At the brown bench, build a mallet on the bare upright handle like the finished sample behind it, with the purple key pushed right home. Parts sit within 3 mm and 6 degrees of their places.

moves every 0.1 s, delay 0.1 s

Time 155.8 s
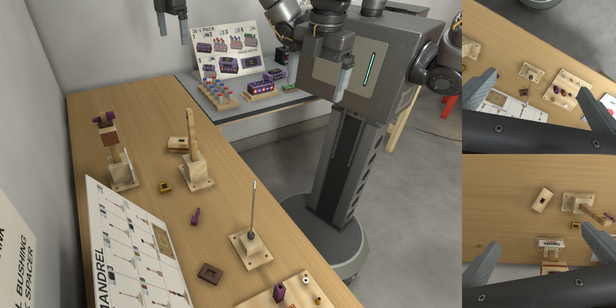C538 R451569489500600500567500426110e492497538 L542568397500600500567500426110e610485398

hold
B501500497
B503500488
B507500474
R499500501 B511500461
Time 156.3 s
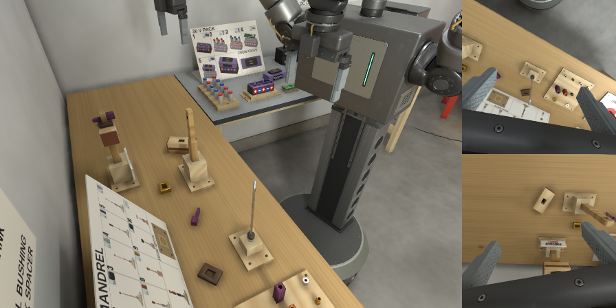C538 R451568491500600500565500424110e493497539 L539568398500600500565500424110e609485397

R498501502 L497500501 B514499450
B516499440
R499501502 B518499434
B520499428
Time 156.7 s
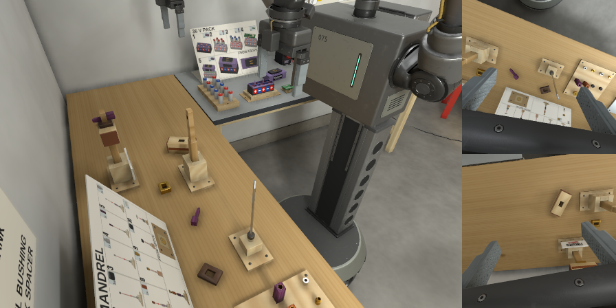C538 R448569512500600500553500415110e497497551 L521568406500600500553500415110e592486395

L501500501 B522498423
B522498421
R500500501 B522498421
B521498425
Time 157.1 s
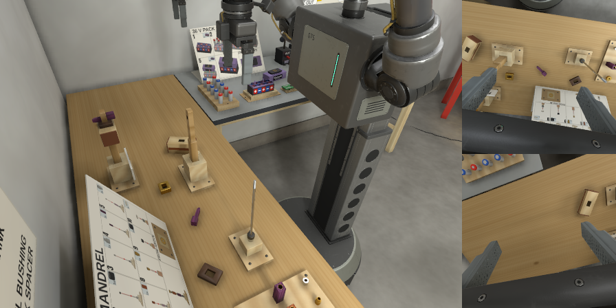C538 R450569543500600500532500405110e506498570 L497568423500600500532500405110e564486396

B519499430
B517499439
B515499446
R500499498 B512499455
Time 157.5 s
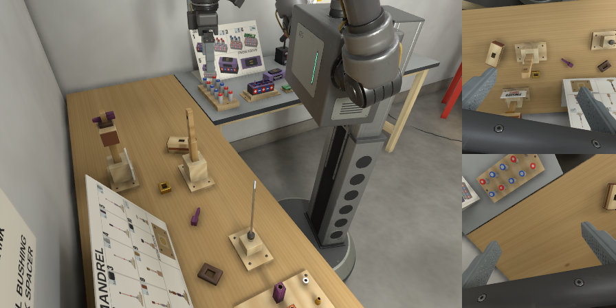C538 R457569569500600500513500401110e518498585 L480568442500600500513500401110e539486402

B509499468
B506500481
R501499498 L501499498
R500499497
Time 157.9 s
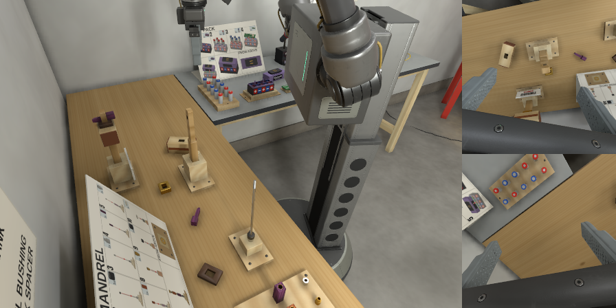C538 R461569579500600500505500400110e525498591 L473568451500600500505500400110e527486407

hold
L501500499
R500500501
hold
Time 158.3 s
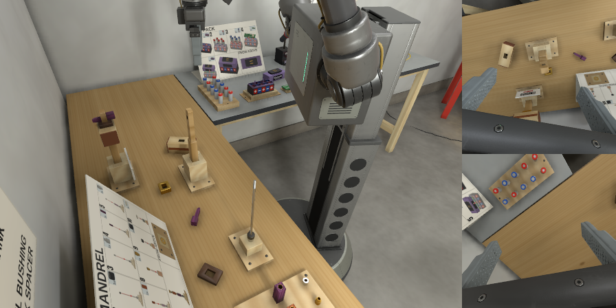C538 R461569578500600500505500400110e524498590 L474568450500600500505500400110e527485407

hold
hold
L495499497500500500460e502499506
L488501495500500500460e501499510
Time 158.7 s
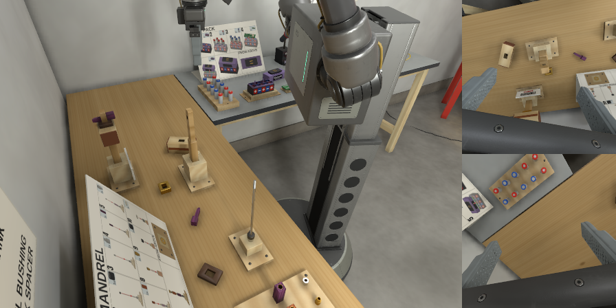C538 R461569579500600500505500400110e525497590 L474568450500600500505500400110e527485407

L481512490500498499460e491504506
L477526484500494498463
L477539480501485496500
L480544479501477495500
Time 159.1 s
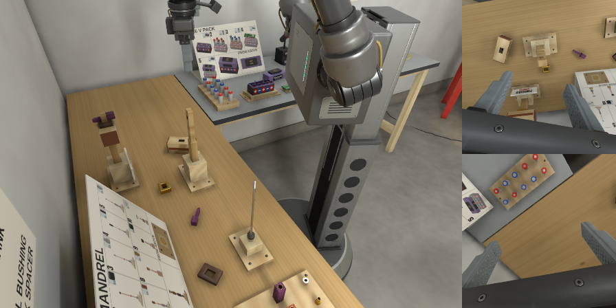C538 R462569579500600500505500400110e525497590 L466575446502600500511500401063e523487409

L484545481502472494500
L486545483503471494500e462535472
L488544486504471494500e463540465
L489542487504471494500e467543464
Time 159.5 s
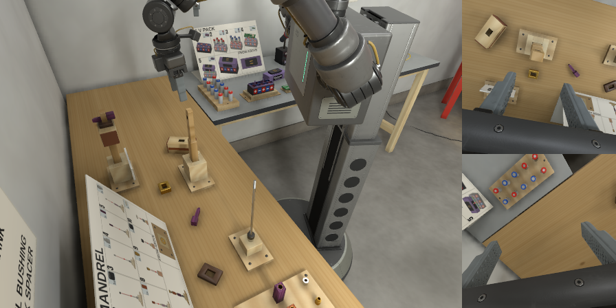C538 R461569579500600500505500400110e525497590 L459594438510599506548500412062e508499401

L489542488504471494500e471547462
L489542489505471495500e476547463
L488541490506471496500e482548462
L489540490506472497500e487547463
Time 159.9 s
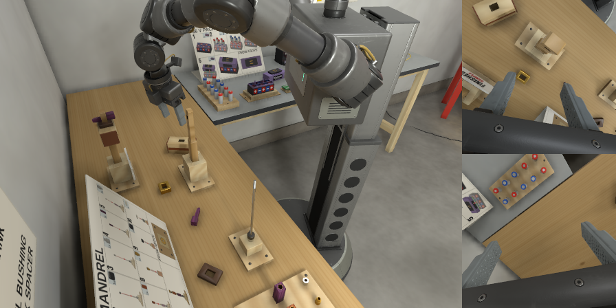C538 R461569579500600500505500400110e525497590 L454612433514597518580500440062e495518386

L489541490507471497500e492545465
L488540491507472498500
L488542491507471499500
L487542492508471500500
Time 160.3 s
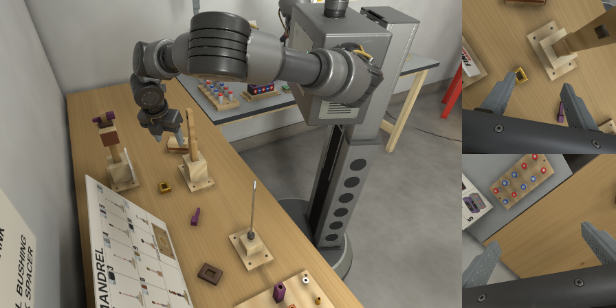C538 R461569579500600500505500400110e525497591 L449629430508595532597500477062e491537372

L487545491508471500500
L486547491508471501500
L486548493507472502500
L486545495506475503500
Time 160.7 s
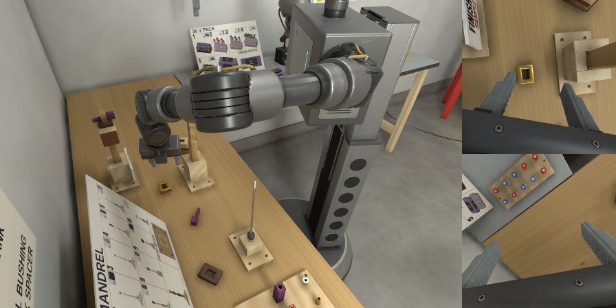C538 R461569579500600500505500400110e525497591 L444648426492591542598499519062e492555361

L490535497505481502500
L493523499503488502500
L497511501502495502500
hold
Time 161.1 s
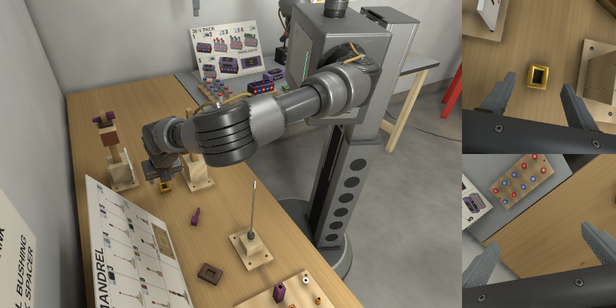C538 R461569579500600500505500400110e525497590 L440661425480588544591500542062e494569357

L500500501
L500499500500500500500
L500501500
L500507502
L499514504
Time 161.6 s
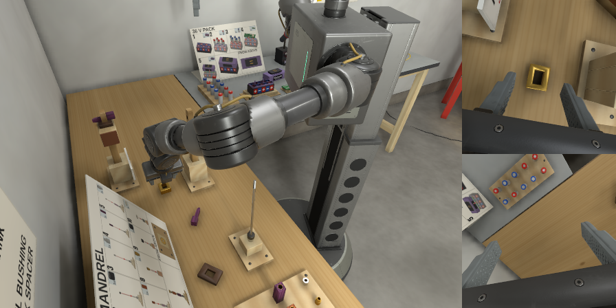C538 R461569579500600500505500400110e525497590 L440661425479587544590500543062e494570357

L499522505500499500500
L498527505e493516510
L499525504
L498517504500500500460
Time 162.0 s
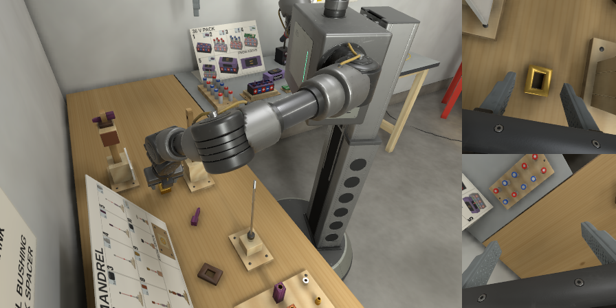C538 R461569579500600500505500400110e525498590 L439670427479587544590500543062e492575359

L499509502500499500460
L500505501500499501460
L500501500500500501460
L500501500500500500464
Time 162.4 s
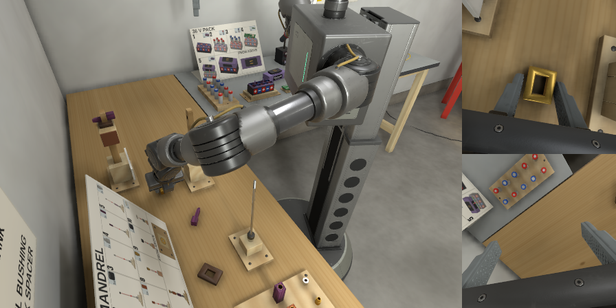C538 R461569579500600500505500400110e525498590 L439675428479587544590500544035e491579361

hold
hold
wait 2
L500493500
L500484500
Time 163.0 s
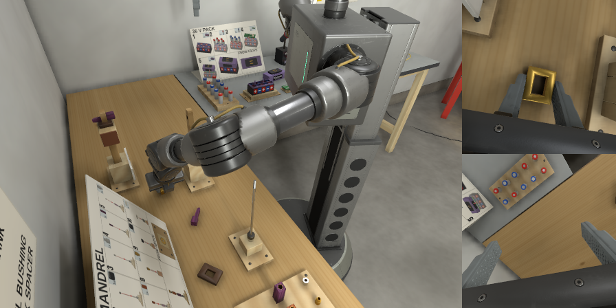C538 R461569579500600500505500400110e525498590 L439675428479587544590500544036e491579361

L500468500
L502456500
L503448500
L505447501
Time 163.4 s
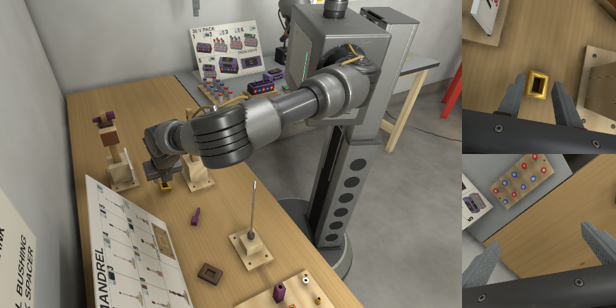C538 R461569579500600500505500400110e525498590 L439661428478587544590500544033e493571359

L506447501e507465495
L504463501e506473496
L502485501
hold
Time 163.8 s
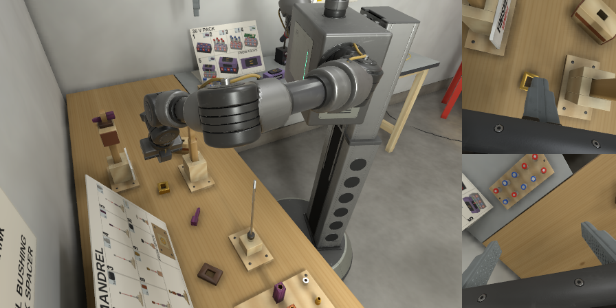C538 R462569579500600500505500400110e524497590 L441643428478587544590500544000e496558356

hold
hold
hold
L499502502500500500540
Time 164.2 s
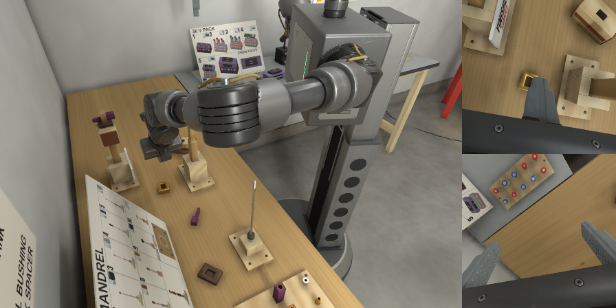C538 R461569579500600500505500400110e525498590 L441643428479587544590500544000e496558356

L497506503500500500540
L495517501500500500540
L495528497500501500540
L498535492500504500540
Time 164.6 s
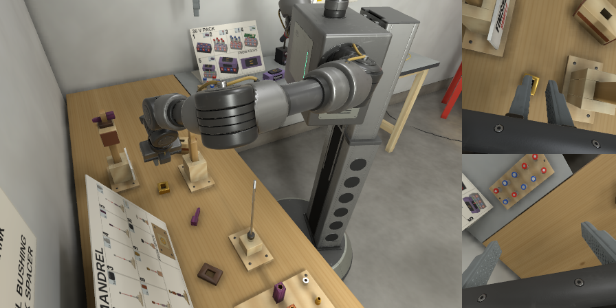C538 R461569579500600500505500400110e525498590 L440648429479587544590500544027e495560357

L500535488500507500527
L501528489500508500500
L500517493500506500500
L499508497
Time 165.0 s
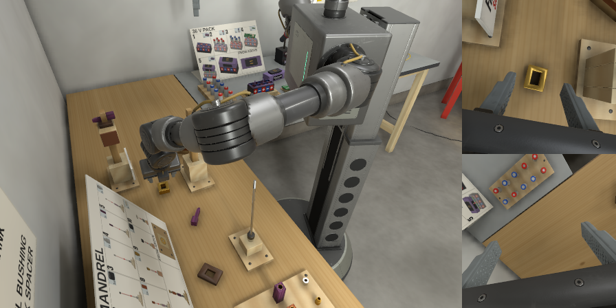C538 R461569579500600500505500400110e525498590 L439660425483587546594499535062e493568358

L499502500500501500500
hold
L500499500
L500501500
L500506501
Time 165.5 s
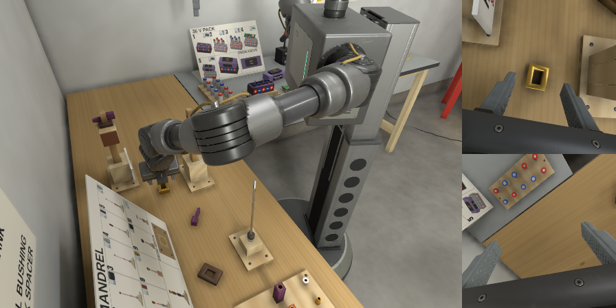C538 R461569579500600500505500400110e525498590 L439662425484587546594499534062e493569358

L499514503499501501500
L499522505
L498527506
L498524505
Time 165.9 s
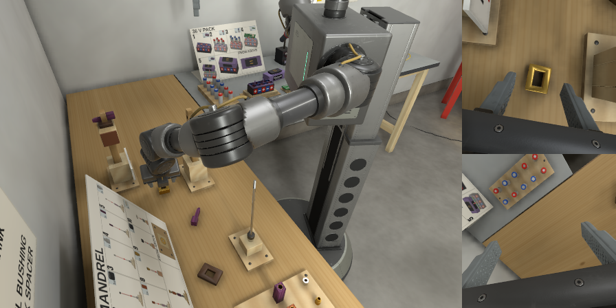C538 R461569579500600500505500400110e525498590 L439667426484588545594500533062e492573360

L499517504500500500460
L500509502500500500460
L500504500500500500460
L500502500500500500460
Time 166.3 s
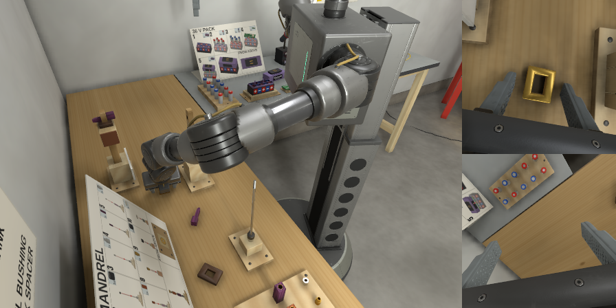C538 R461569579500600500505500400110e525498590 L438674427484588545595500533059e490578363

L500501500500500500460
L500500500500500500490
L500500500500500500490
L500500500500500500490
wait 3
L500493500
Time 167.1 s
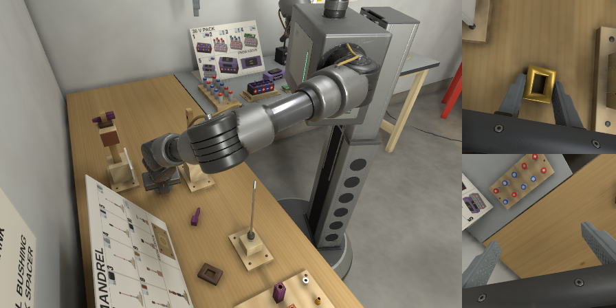C538 R461569579500600500505500400110e525498590 L438675427484588545595500533036e490578363

L501484500
L501468501500499501500e502477493
Re500500500 L502455501500498501500e505469491
L502447502500497500500e506464492
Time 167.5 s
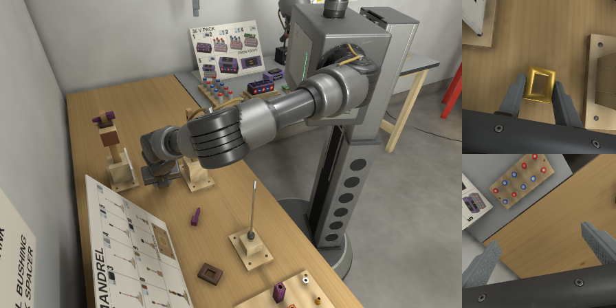C538 R461569579500600500505500400110e525498590 L438666427483588545594501534036e491574361

L503446502500497499500
L504447503500497499500
L504446503500496500500
L505445503500496500500
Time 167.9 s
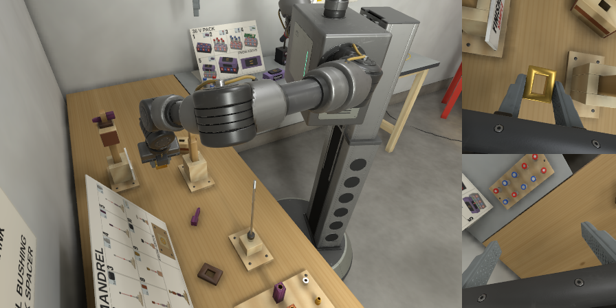C538 R461569579500600500505500400110e525498590 L440644428481588544593501538036e494560358

L507446504500496500500
L509446506500497500500
L510448507500497500500e511467500
L513448509
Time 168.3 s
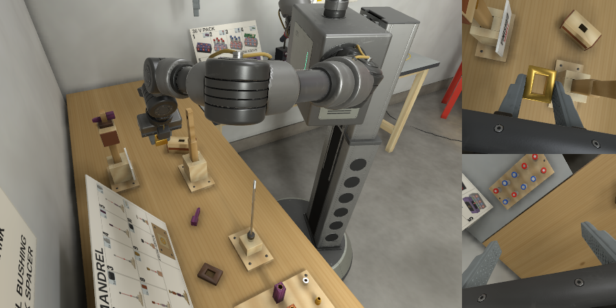C538 R461569579500600500505500400110e525498590 L443622430479588543590501543036e498547356

L517451511
L523456514
L528464518
L533477521
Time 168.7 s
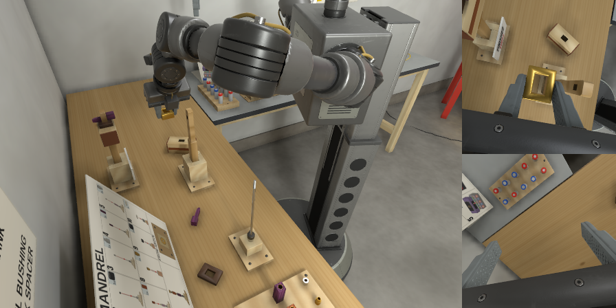C538 R461569579500600500505500400110e525497590 L451603435478588543590501544036e503535356

L534489522
L528499517e502492504
L518503511
L509503506
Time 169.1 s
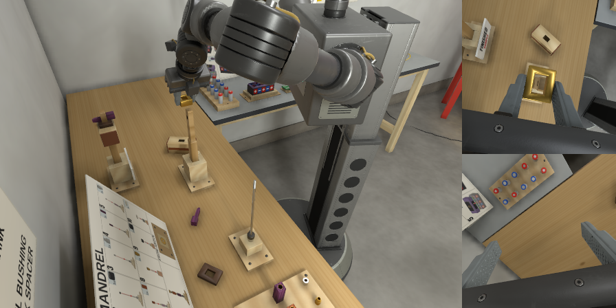C538 R461569579500600500505500400110e525498590 L463599443478588542590501544036e505529357

L503501502
hold
hold
L501504500
